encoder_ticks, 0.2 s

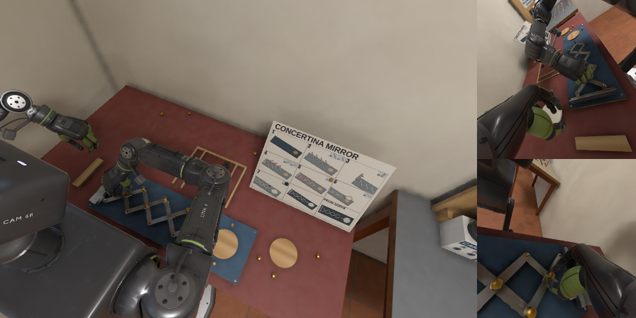R joints 69 -9 -92 83 102 -65 -59, 236 202 43, -2 3 -100, -81 58 4, 11, tips 16 28 125, 16 64 126, 7 44 69, -10 41 62, -22 40 56. L joints 87 104 -89 122 121 -66 -59, 294 360 159, 1 0 -100, -35 94 -1, 22, tips 15 -29 124, 24 -65 125, 6 -66 125, -10 -40 66, -22 -39 60. Torso joints 452. Base. Camera 77 -300 838, 52 18 -84, 41 -91 6
2836,1942,996,2992,3208,1307,1374,11,16,28,125,16,64,126,7,44,69,-10,41,62,-22,40,56,3042,3226,1037,3432,3421,1292,1380,22,15,-29,124,24,-65,125,6,-66,125,-10,-40,66,-22,-39,60,452,0,0,2048

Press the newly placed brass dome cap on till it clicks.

2836,1942,996,2992,3208,1307,1374,10,16,29,125,15,64,126,7,44,71,-10,41,64,-21,39,59,3042,3226,1037,3432,3421,1292,1380,22,15,-28,124,24,-65,125,6,-66,125,-10,-40,66,-21,-39,60,452,0,0,2048
